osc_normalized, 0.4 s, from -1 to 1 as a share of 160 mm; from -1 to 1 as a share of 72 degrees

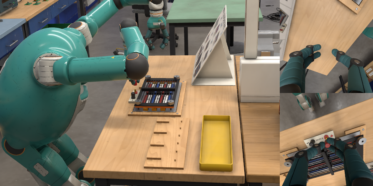R 362 -5 72, 3 6 -100, 33 94 7, 4, tips 0 -11 145, 12 9 146, -12 11 146. L 448 295 126, -1 0 -100, -93 -36 1, 28, tips 0 23 145, 12 -22 146, -12 -23 147. Base. Camera 575 -1830 779, -10 92 -39, 100 8 -6

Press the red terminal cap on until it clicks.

[-0.004, 0.006, -0.102, -0.001, -0.004, 0.000, 1.00, 0.000, 0.000, 0.000, 0.000, 0.000, 0.000, 0.000, 0.000, 0.000, 0.000, 0.000, 0.000, 0.000, 0.000, 0.000, 0.56, 0.000, 0.000, 0.000, 0.000, 0.000, 0.000, 0.000, 0.000, 0.000, 0.000, 0.000, 0.000]
